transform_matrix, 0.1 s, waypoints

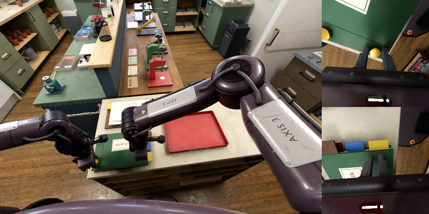R 346 107 46, 0 0 -100, -98 -21 0, 13. L 294 314 50, 0 0 -100, -87 -49 0, 31. Base. Head 4 50. Camera 131 9 662, 63 5 -77, 7 -100 0
right matrix: 0.207 -0.978 0.000 0.346 -0.978 -0.207 -0.002 0.107 0.002 0.001 -1.000 0.046; gripper: 0.013
left matrix: 0.493 -0.870 -0.002 0.294 -0.870 -0.493 0.001 0.314 -0.002 0.002 -1.000 0.050; gripper: 0.031
base: 0.000 0.000 0.000
head: 0.074 0.879

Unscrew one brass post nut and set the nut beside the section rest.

right matrix: 0.207 -0.978 -0.001 0.346 -0.978 -0.207 -0.004 0.106 0.004 0.002 -1.000 0.044
left matrix: 0.009 -1.000 -0.003 0.294 -1.000 -0.009 0.001 0.314 -0.001 0.003 -1.000 0.050
base: 0.000 0.000 -0.001
